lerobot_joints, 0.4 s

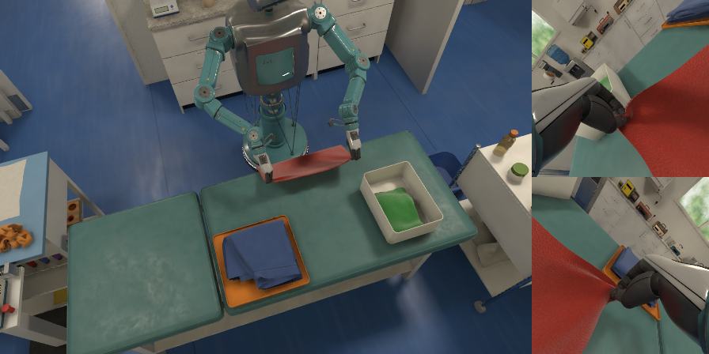R joints 82 34 -100 78 33 -45 74, 651 -203 827, 14 0 -99, 99 1 14, 0, tips 21 45 121, 16 60 126, 3 54 124. L joints 59 30 -60 75 25 -54 48, 659 211 827, 14 0 -99, -99 0 -14, 0, tips 10 -43 122, 17 -57 125, 4 -57 125. Torso joints 292. Base. Camera 1550 -379 2253, -54 10 -84, 28 96 -7
{"right_j1.pos": 81.9, "right_j2.pos": 33.9, "right_j3.pos": -100.4, "right_j4.pos": 77.6, "right_j5.pos": 33.3, "right_j6.pos": -44.7, "right_j7.pos": 74.0, "right_grip.pos": 0, "right_thumb_x.pos": 21.0, "right_thumb_y.pos": 45.0, "right_thumb_z.pos": 121.4, "right_index_x.pos": 15.8, "right_index_y.pos": 59.6, "right_index_z.pos": 125.5, "right_middle_x.pos": 3.2, "right_middle_y.pos": 53.9, "right_middle_z.pos": 124.2, "left_j1.pos": 59.1, "left_j2.pos": 30.5, "left_j3.pos": -60.4, "left_j4.pos": 75.2, "left_j5.pos": 24.7, "left_j6.pos": -53.7, "left_j7.pos": 47.9, "left_grip.pos": 0, "left_thumb_x.pos": 9.6, "left_thumb_y.pos": -42.6, "left_thumb_z.pos": 121.7, "left_index_x.pos": 16.7, "left_index_y.pos": -57.4, "left_index_z.pos": 124.8, "left_middle_x.pos": 3.5, "left_middle_y.pos": -57.4, "left_middle_z.pos": 124.8, "t1.pos": 291.8, "forward.pos": 0.0, "left.pos": 0.0, "turn_left.pos": 0.0}

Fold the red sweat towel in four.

{"right_j1.pos": 78.1, "right_j2.pos": 32.6, "right_j3.pos": -99.0, "right_j4.pos": 74.9, "right_j5.pos": 25.3, "right_j6.pos": -42.8, "right_j7.pos": 78.5, "right_grip.pos": 0, "right_thumb_x.pos": 19.4, "right_thumb_y.pos": 66.6, "right_thumb_z.pos": 110.1, "right_index_x.pos": 20.1, "right_index_y.pos": 36.0, "right_index_z.pos": 115.5, "right_middle_x.pos": 4.3, "right_middle_y.pos": 46.1, "right_middle_z.pos": 120.3, "left_j1.pos": 56.7, "left_j2.pos": 29.2, "left_j3.pos": -60.1, "left_j4.pos": 72.4, "left_j5.pos": 19.4, "left_j6.pos": -48.4, "left_j7.pos": 50.3, "left_grip.pos": 0, "left_thumb_x.pos": 18.5, "left_thumb_y.pos": -67.1, "left_thumb_z.pos": 109.7, "left_index_x.pos": 19.5, "left_index_y.pos": -38.4, "left_index_z.pos": 116.6, "left_middle_x.pos": 4.8, "left_middle_y.pos": -48.2, "left_middle_z.pos": 120.0, "t1.pos": 291.8, "forward.pos": 0.1, "left.pos": 0.0, "turn_left.pos": 0.0}
